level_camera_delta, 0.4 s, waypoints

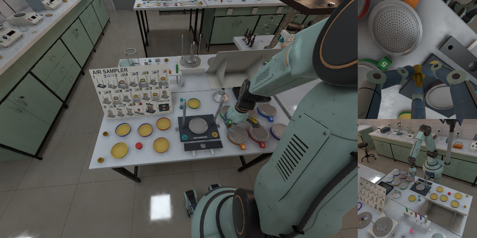R 266 574 345, 0 100 2, -98 0 -21, 13, tips 0 -14 145, 14 8 147, -12 7 146. Base. Head -12 56. Camera 679, 0 83 56, 100 0 0

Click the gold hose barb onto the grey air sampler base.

R449532491499501500516t500528481i462478466m536481468 B500500500
